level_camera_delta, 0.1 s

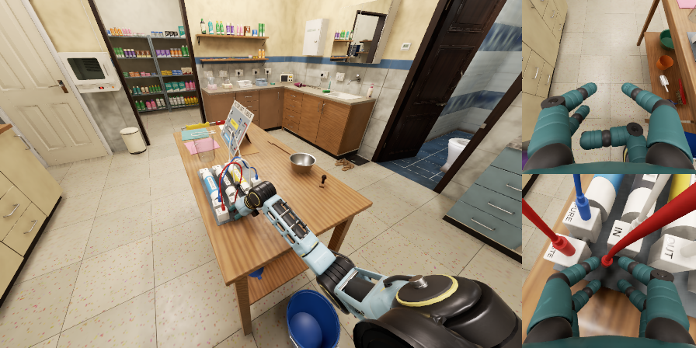R -92 538 505, -44 79 43, 69 0 72, 23, tips 19 -20 131, 19 20 131, -19 20 131, -19 -20 131. L -565 261 158, -33 74 58, 88 1 48, 32, tips 19 24 131, 19 -24 131, -19 -37 131, -19 -22 84. Base. Head -29 35. Camera 572, 0 58 82, 100 0 0

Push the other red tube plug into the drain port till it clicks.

R499501501500500500500t500500500i500500501m500500500r500500501 L500500500500500500501t500501500i500500499m500500500r500500500 B500500500 E501500
